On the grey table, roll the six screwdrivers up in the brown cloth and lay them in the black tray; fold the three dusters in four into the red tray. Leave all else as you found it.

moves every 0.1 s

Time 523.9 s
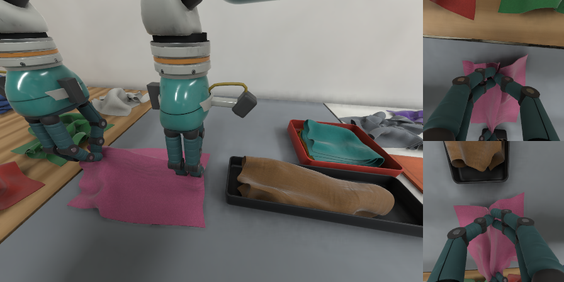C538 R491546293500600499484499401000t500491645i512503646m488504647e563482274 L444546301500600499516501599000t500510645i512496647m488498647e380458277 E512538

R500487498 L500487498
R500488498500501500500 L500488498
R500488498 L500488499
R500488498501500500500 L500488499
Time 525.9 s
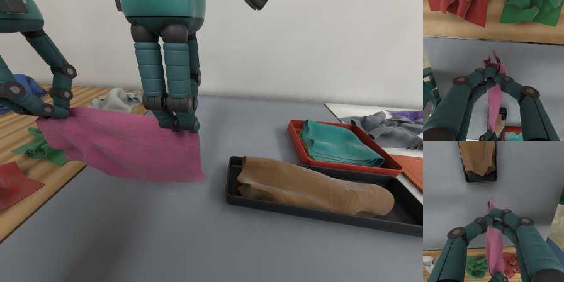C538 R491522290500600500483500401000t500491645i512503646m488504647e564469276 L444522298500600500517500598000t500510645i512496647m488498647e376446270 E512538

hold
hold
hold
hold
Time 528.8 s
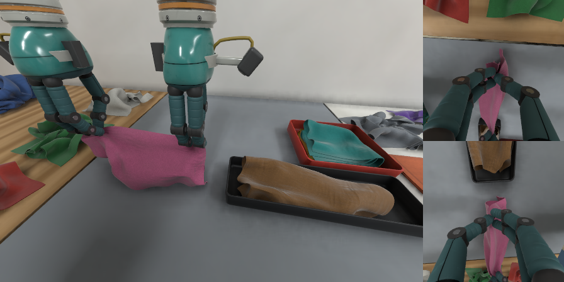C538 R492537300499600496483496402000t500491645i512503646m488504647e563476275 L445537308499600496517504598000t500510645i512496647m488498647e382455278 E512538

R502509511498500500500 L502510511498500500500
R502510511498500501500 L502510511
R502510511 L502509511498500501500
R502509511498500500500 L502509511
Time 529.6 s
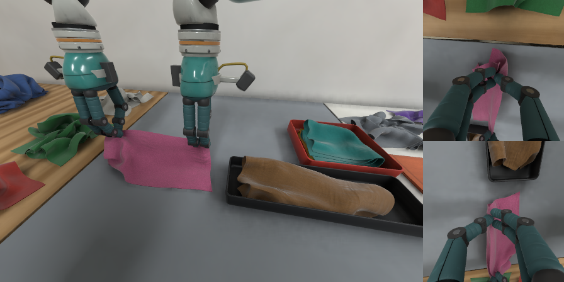C538 R494545309498600491483491402000t500491645i512503646m488504647e558480275 L447545317498600491517509598000t500510645i512496647m488498647e389461285 E512538

R502509511498500501500 L502509512
R502508512499500501500 L501508512499500500500
R502510511498501500500 L502510511498500500500
R502509511498501500500 L502509512498500500500
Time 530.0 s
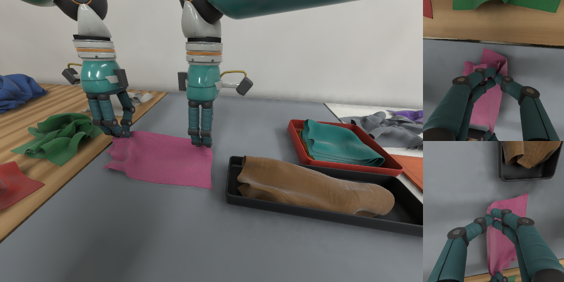C538 R495549314498599487483487402000t500491645i512503646m488504647e554482275 L448549323498599487517513598000t500510645i512496647m488498647e393463288 E512538

R502509512 L502509512
R502509512499500500500 L502509511499500501500
R502507509 L501507510
R502505507 L501505508
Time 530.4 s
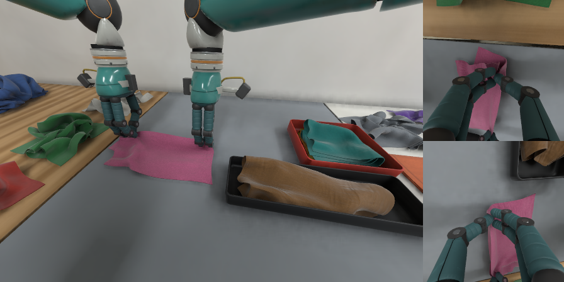C538 R496553319498599485482485403000t500491645i512503646m488504647e548483274 L449552327497599485517515597000t500510645i512496647m488498647e398467291 E512538

R501504506500500500500 L501504505500500500500
R500503504 L501503503
R500501502 L500502502
hold
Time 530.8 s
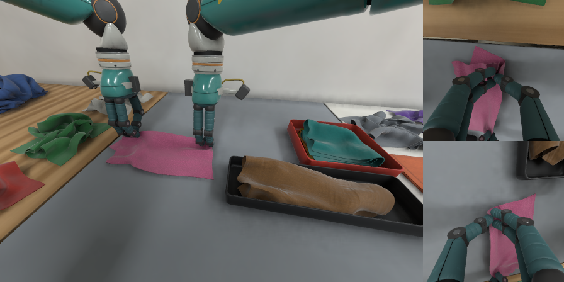C538 R496554321497599485483485403000t500491645i512503646m488504647e546484274 L449554329497599485517515597000t500510645i512496647m488498647e399468291 E512538

hold
hold
R500498498499500500500 L499497498499500500500
R499494494 L498493494
R498489490498500501500 L498489490498500501500
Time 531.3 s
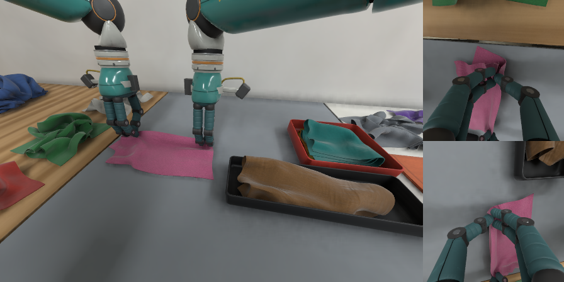C538 R496553320497599484483484403000t500491645i512503646m488504647e547483274 L449553328497599484517516597000t500510645i512496647m488498647e398467291 E512538

R498486488498500501500 L498487488498500501500
R498486487498500500500 L498486487498500500500
R497486486497500500500 L497485486497500500500
R497486486497500501500 L498485486497500500500
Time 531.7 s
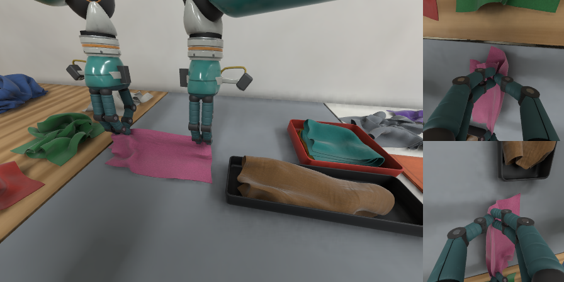C538 R495547314497598481483481403000t500491645i512503646m488504647e552481275 L448547322496598481517519597000t500510645i512496647m488498647e395463289 E512538

R498485486497500501500 L498486486497500500500
R498485486497500500500 L498486486497500501500
R498486487497500500500 L498486487497499501500
R497486486497500500500 L498486487497500501500
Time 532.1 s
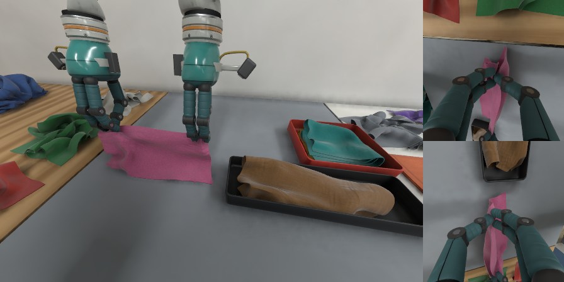C538 R494540308496597477483477404000t500491645i512503646m488504647e555479275 L447540316496597477516523596000t500510645i512496647m488498647e392460287 E512538

R497486486497500501500 L498486486497500500500
R498485487497500501500 L498486486497500500500
R498486487497500501500 L497486486497500501500
R497486486497500500500 L498486486497500501500
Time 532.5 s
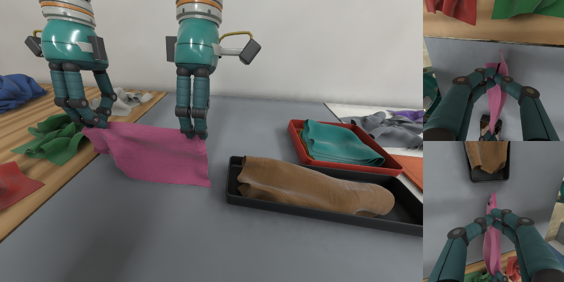C538 R493534302495596473483473405000t500491645i512503646m488504647e558477276 L446534310495596474516527595000t500510645i512496647m488498647e389457285 E512538

R498486486497500500500 L498486486497500500500
R497486486497500501500 L498486487497500500500
R497488486496500501500 L498487486496500501500
R497490484496499501500 L497489484496500501500
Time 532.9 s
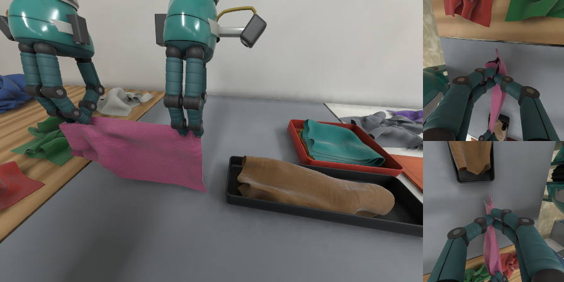C538 R492528295494595469483468407000t500491645i512503646m488504647e560476276 L445528304494595469516531594000t500510645i512496647m488498647e387454282 E512538

R497491484496500500500e502504499 L497491483496500500500
R497493482495500501500 L497493483495500501500
R497495481494500501500 L497495482495500501500
R497495482495500501500 L497495481495500501500e496495496
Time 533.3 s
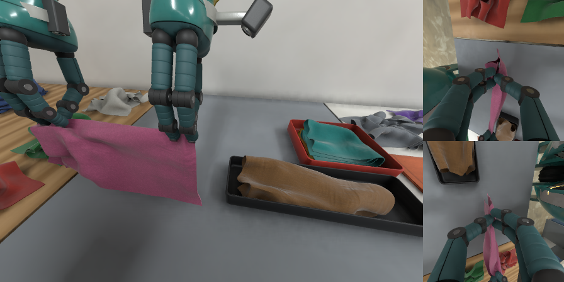C538 R490525288493592462484462409000t500491645i512503646m488504647e561477275 L443525296493593463516537591000t500510645i512496647m488498647e385452280 E512538

R496495481495500501500 L496495481494500501500e496495496
R497497481495500501500 L496497481494500501500e496497496
R497498482495500501500 L497498481495500501500
R496500482495500501500 L497500481495500501500
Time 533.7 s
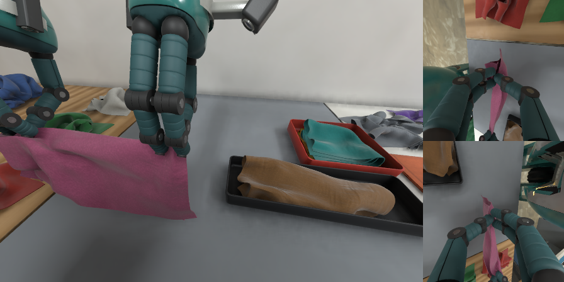C538 R489523279492589456485455412000t500491645i512503646m488504647e562479275 L442523287492590456515545588000t500510645i512496647m488498647e383451278 E512538

R496502482495500501500 L497503482495500501500
R497503484496500500500 L497504485496500500500
R498504488497500500500 L498503488497500500500
R498503491497500501500 L499503491497500500500
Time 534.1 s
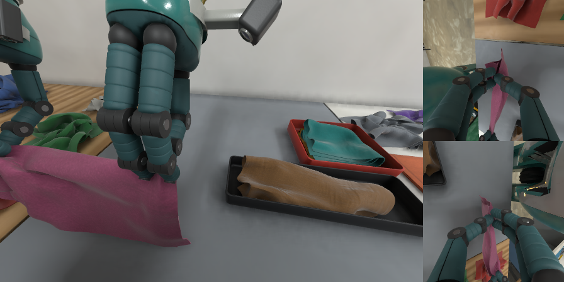C538 R487524272491587451485450415000t500491645i512503646m488504647e562482274 L441524280491587451515550585000t500510645i512496647m488498647e381451277 E512538

R499502494 L499502494
R500501497499500500500 L500501497
hold
hold
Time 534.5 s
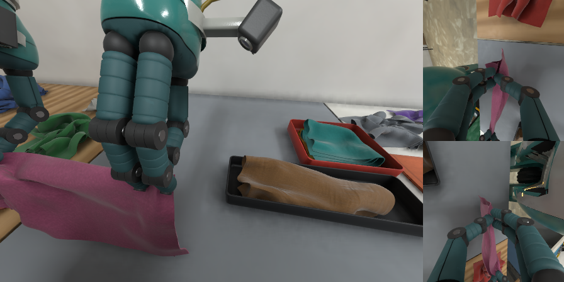C538 R487525270491586449485448416000t500491645i512503646m488504647e562483274 L440525279491586449515551585000t500510645i512496647m488498647e381452277 E512538

hold
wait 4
R500503499 L499503498
R499506497 L499506497499500501500
R499509496499500500500 L499509497
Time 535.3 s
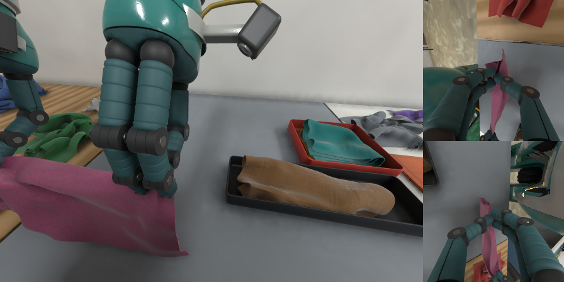C538 R487526270491586449485448416000t500491645i512503646m488504647e562484274 L440526278491585449515552584000t500510645i512496647m488498647e381452277 E512538

R500510497 L500510498499500500500
R500511500499500500500 L500511500499500500500
R500511503498500501500 L500512503499500500500
R501511506 L501511506499500500500
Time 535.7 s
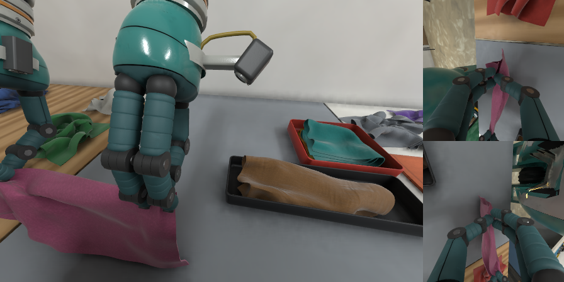C538 R487531270491584447485446417000t500491645i512503646m488504647e562487273 L440531278491585448515553583000t500510645i512496647m488498647e382455279 E512538

R502511508499500500500 L501510508499500500500
R502509509 L501509509
R502508510 L502508510
R502507511500500500500 L502507511499500501500
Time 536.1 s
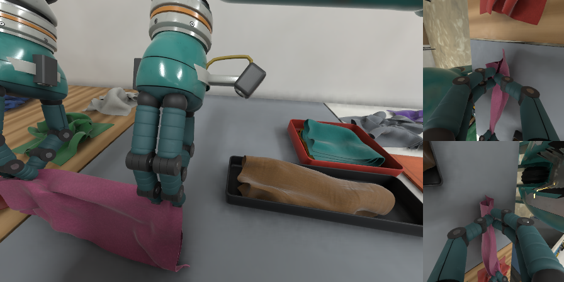C538 R488535274491584446485445417000t500491645i512503646m488504647e561488273 L441535282491584447515554583000t500510645i512496647m488498647e384458281 E512538

R502507512 L502507512
R502507512 L502507512
R502506512 L502506512
R502506512499500500500 L502506512
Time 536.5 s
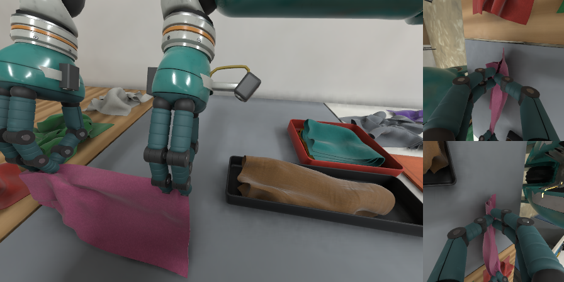C538 R489538279491584446485445418000t500491645i512503646m488504647e559488273 L442538287490583446514555582000t500510645i512496647m488498647e387460284 E512538

R502506512 L502506512
R502507512 L502507512
R502507512 L502507512
R502507511 L502508511
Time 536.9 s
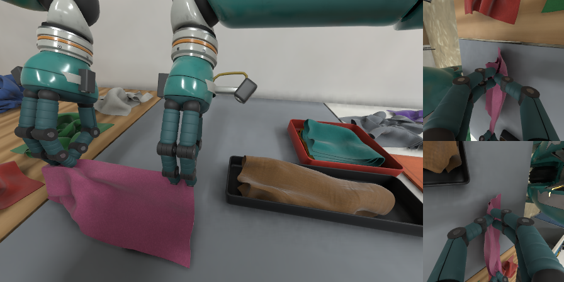C538 R490541284491583445485444418000t500491645i512503646m488504647e556488273 L443541292490583446514555582000t500510645i512496647m488498647e390463286 E512538

R502507510 L502508511
R502508511 L501508511
R502509511 L502508511
R502509511 L502508511
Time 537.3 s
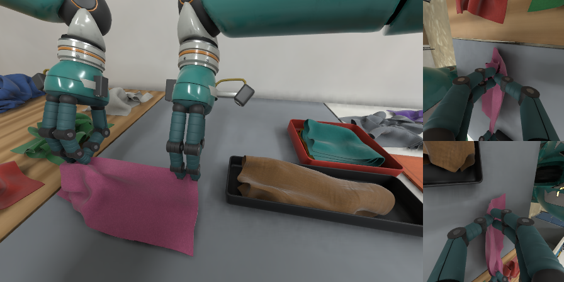C538 R490544289491583445485444418000t500491645i512503646m488504647e553488273 L443544297490583445514555582000t500510645i512496647m488498647e394466288 E512538

R502509511 L502508510
R502508510 L501509510500500500500
R501508510 L501509511
R502509511 L502509511e510503505
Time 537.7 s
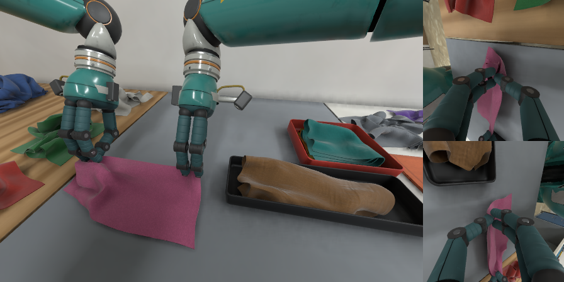C538 R491548293490583445485444418000t500491645i512503646m488504647e549489273 L444548302490583445514556582000t500510645i512496647m488498647e397469290 E512538

R502509510 L502508510
R502508510 L502508510
R502508510 L502509510
R502507509 L501507509
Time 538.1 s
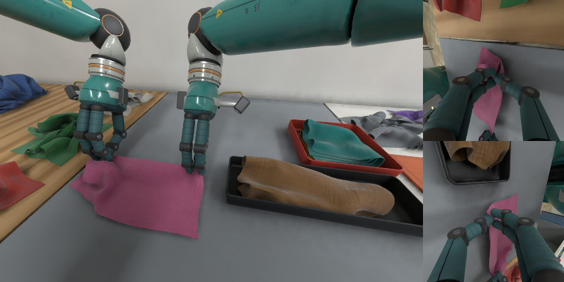C538 R492552298491583445485444418000t500491645i512503646m488504647e543489272 L445552306490583445514556582000t500510645i512496647m488498647e401471292 E512538

R501506507 L501505507
R501504505 L500504505
R500503503 L500503504
R500502502
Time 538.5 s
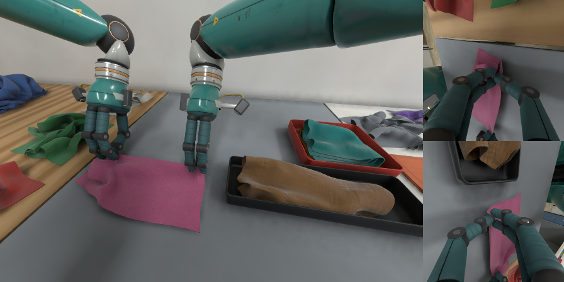C538 R493554300491583445485444418000t500491645i512503646m488504647e538488271 L445554309490583445514556582000t500510645i512496647m488498647e403472293 E512538

hold
hold
L500500500
Lt500486493i500511495m500512494
L500500501501500500500t500492496i500504497m500505497
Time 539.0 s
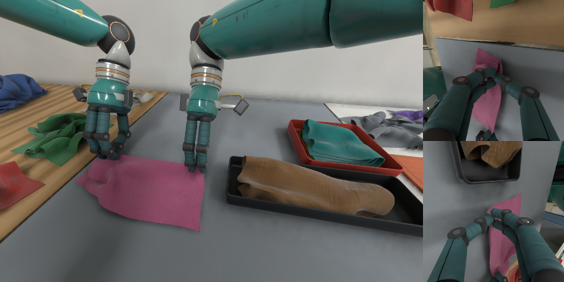C538 R492554301491583445485444418000t500491645i512503646m488504647e537488271 L446554309490583445514556582000t500510645i512496647m488498647e403472293 E512538

L500499502502500500500t500504499i500492499m500491499
L501499502503500499500t500512500i500484500m500483500
L501499502503500499500t500514501i500483501m500480501
L500499502503500499500t500510501i500488501m500486501
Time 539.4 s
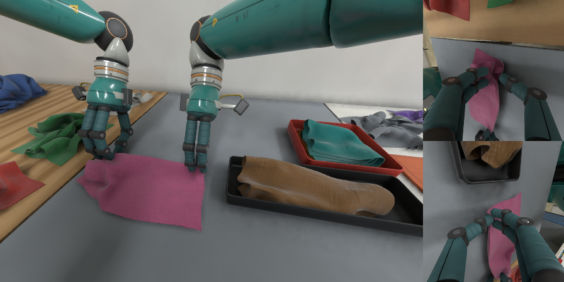C538 R493554301491583445485444418000t500491645i512503646m488504647e537488271 L446553310491585449515552584022t500521645i512481647m488482647e402471293 E512538

L500499502503500500500i500495500m500494500
L500499502503500500500t500501500
L501499502504500499500
L501499502504500499500
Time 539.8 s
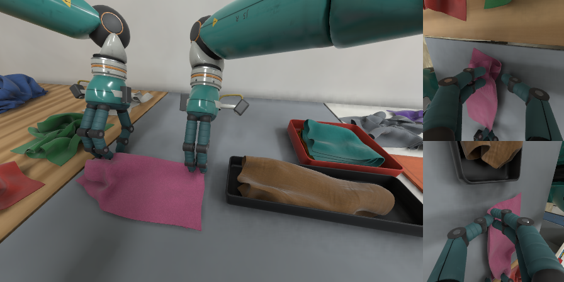C538 R493554301491583445485444418000t500491645i512503646m488504647e537488271 L446553311492588454515547587027t500523646i512479646m488479646e401470292 E512538

L500499501
L500499501501500500500
hold
hold
hold
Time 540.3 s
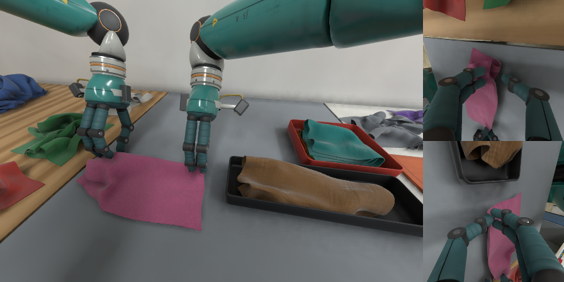C538 R493554301491583445485444418000t500491645i512503646m488504647e537488271 L446553311492589455515546588027t500523646i512479646m488479646e400469292 E512538

L500499502502500499500
L500498504505500499500
L501497506507500499500
L501497507508500499500
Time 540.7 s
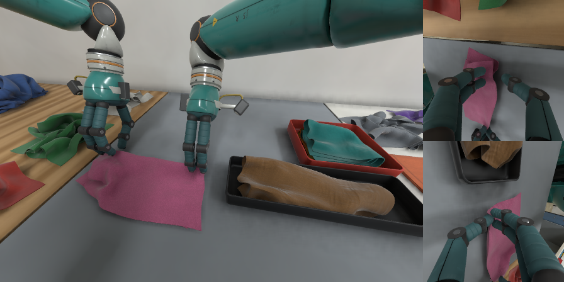C538 R493554301491583445485444418000t500491645i512503646m488504647e537488271 L446552313493592461516540590027t500523646i512479646m488479646e398468291 E512538

L500496507509500499500
L501495507509500498500
L501494506509500498500
L500494505508500498500
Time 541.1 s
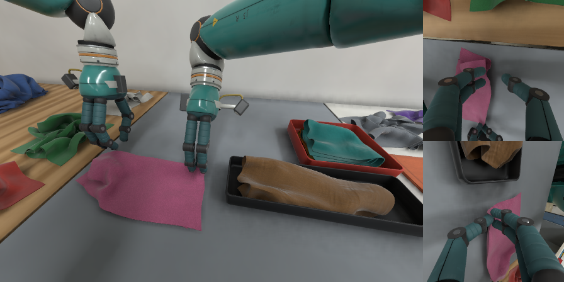C538 R493554301491583445485444418000t500491645i512503646m488504647e537488271 L447550317495597475517525595027t500523646i512479646m488479646e395465289 E512538

L500493504508500498500
L500492503508500499500
L499492502507500499500
L500493502506500499500
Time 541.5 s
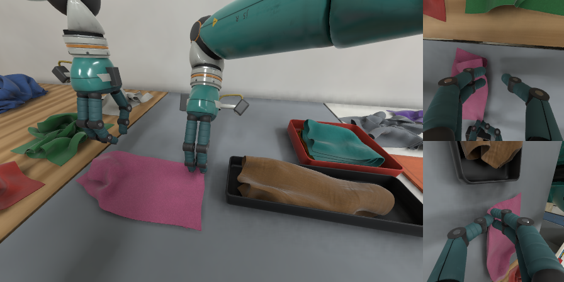C538 R493554301491583445485444418000t500491645i512503646m488504647e537488271 L446547318497599486517514598027t500523646i512479646m488479646e391462286 E512538

L500495501504500499500
L500497501503500499500
hold
hold
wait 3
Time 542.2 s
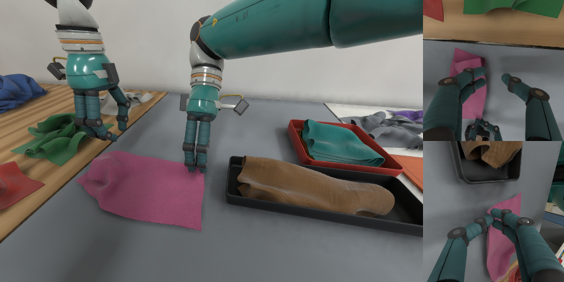C538 R493554300491583445485444418000t500491645i512503646m488504647e537488271 L446545319498599490517510598027t500523646i512479646m488479646e389460285 E512538

L500501498501500500500
L500501496502500500500
L500502494503499500500
L501503493504499499500
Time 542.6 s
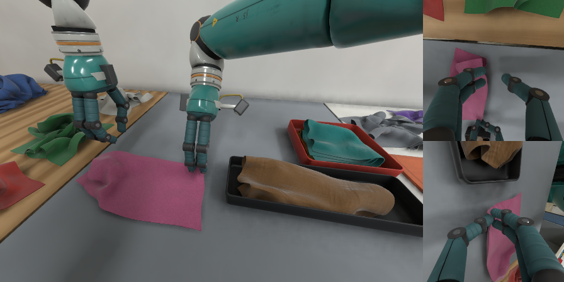C538 R493554301491583445485444418000t500491645i512503646m488504647e537488271 L446546317498600493516508598027t500523646i512479646m488479646e388460284 E512538

L501503492504499499500
L500502492504499499500
L501503492504499499500
L501503493504499499500
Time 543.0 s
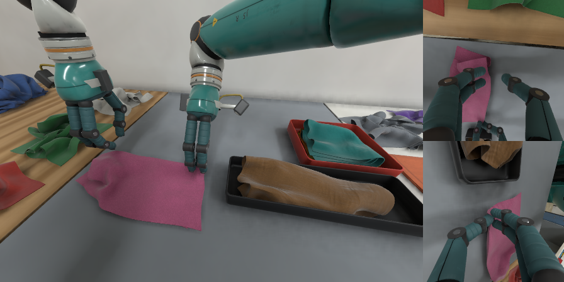C538 R493554301491583445485444418000t500491645i512503646m488504647e537488271 L447547314500600499515501599027t500523646i512479646m488479646e385460282 E512538

L500504493504498499500
L500504494504498499500
L501505495
L500506496502499500500
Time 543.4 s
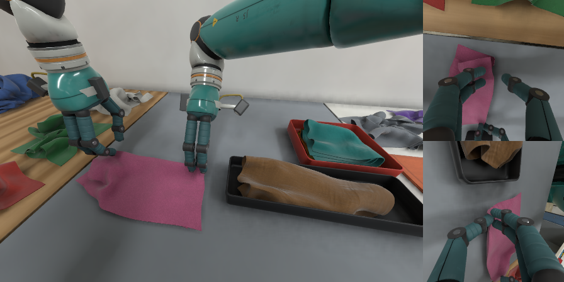C538 R493554301491583445485444418000t500491645i512503646m488504647e537488271 L447549312501600504513495599027t500523646i512479646m488479646e384460281 E512538

L500507496502498500500
L500507498
L500506500501498500500
L500505503
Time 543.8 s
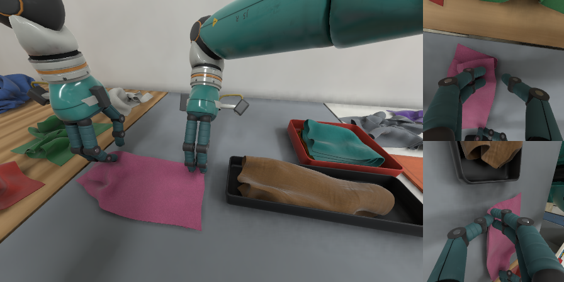C538 R493554301491583445485444418000t500491645i512503646m488504647e537488271 L447552311501600507510493599027t500523646i512479646m488479646e383462280 E512538

L500504505500499500500
L501503506500498500500e504499503
L501503507
L501503507500499500500
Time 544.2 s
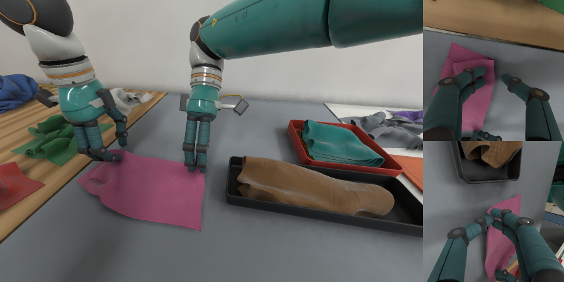C538 R493554301491583445485445418000t500491645i512503646m488504647e537488271 L447553313501600507508493599027t500523646i512479646m488479646e385462282 E512538

L500504507500498500500
L501502508
L501501508
L500501507500499500500
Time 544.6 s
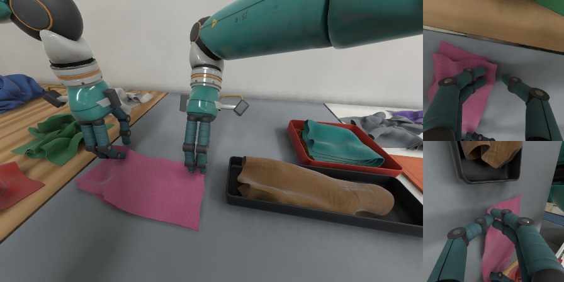C538 R493554300491583445485444418000t500491645i512503646m488504647e537488271 L448555316501600507506493600027t500523646i512479646m488479646e386463283 E512538

L500501508
L500502508500499499500
L500501507
L501501505500499500500
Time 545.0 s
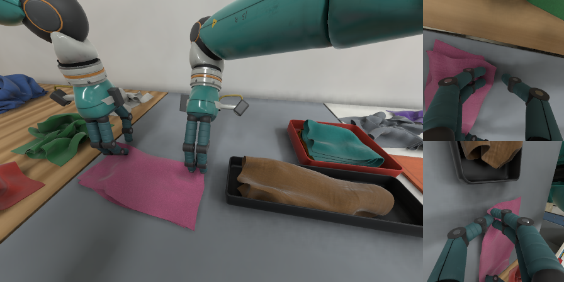C538 R493554301491583445485444418000t500491645i512503646m488504647e537488271 L447555319501600507504493600027t500523646i512479646m488479646e387464283 E512538

L501501503
L500501502
hold
L500500501
hold
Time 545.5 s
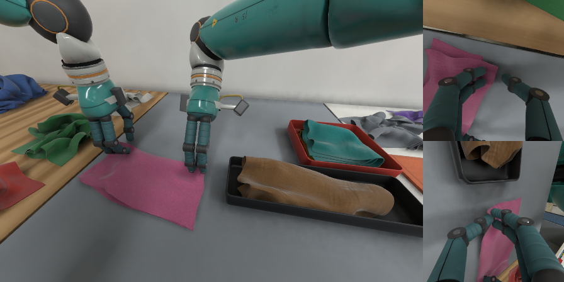C538 R493554301491583445485444418000t500491645i512503646m488504647e537488271 L448556321501600507504493600027t500523646i512478646m488479646e388464284 E512538

hold
hold
R500499500501500500500t500511495i500493496m500491496 L500499500
R500499501502500500500t500499498i500505499m500504498 L500498500
R501499501502500500500t500486500i500518500m500517500 L500497500
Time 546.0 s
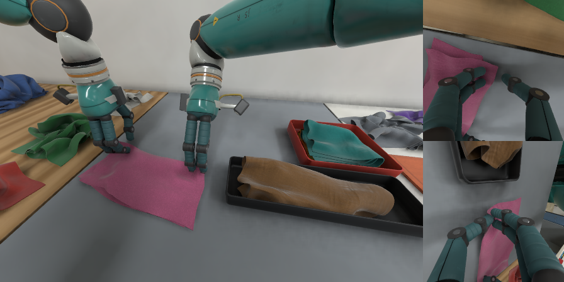C538 R493554301491584446485446417000t500491644i512504646m488505646e539488271 L448555321501600507504493600027t500523646i512478646m488479646e388464284 E512538

R500499501502500500500t500481501i500519501m500522500 L500497500
R500500502503500500500t500483502i500519501m500519501 L499497501
R500500502503500499500 L499498501499500500500
R501499501503500499500t500497500i500505500m500504500 L500498501
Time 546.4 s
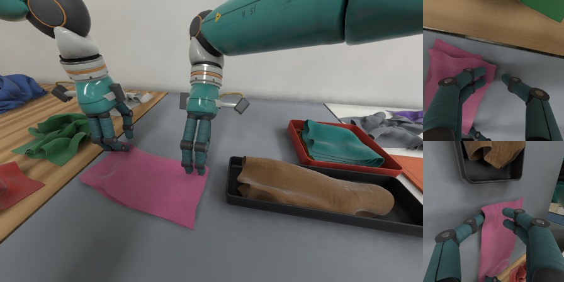C538 R493554301491586450485449415035t500473646i512525646m488526646e541488272 L447554321501600506504494600027t500523646i512478646m488479646e388464284 E512538

Ri500502500 L501497500
R500499501502500500500 L500497500500501500500
R500499501503500500500 L499498500
R500499501503500499500 L500498500
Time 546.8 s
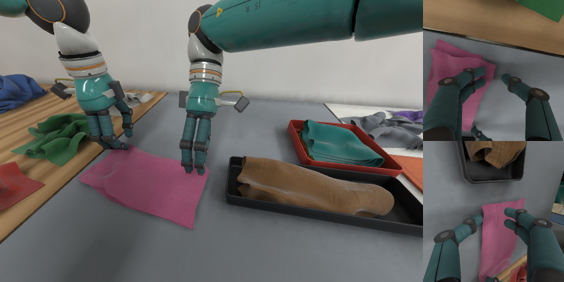C538 R493553302492588453485453413037t500472645i512526646m488527646e544488272 L447553321501600506505494600027t500523646i512478646m488479646e387463284 E512538

R500499501502500499500 L500498501499500500500
L500498501
R500500501501500500500
hold
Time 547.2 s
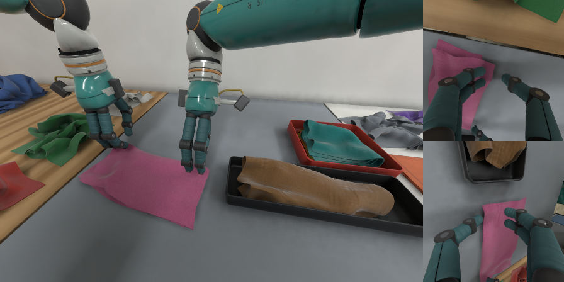C538 R493553302492589455484455412037t500472645i512527646m488527646e545487273 L447552321501600505505495600027t500523646i512478646m488479646e388463284 E512538

hold
R501499502502500500500 L500498500500501501500
R501497504506499500500 L499496500
R501495506509498499500 L498493500499501500500
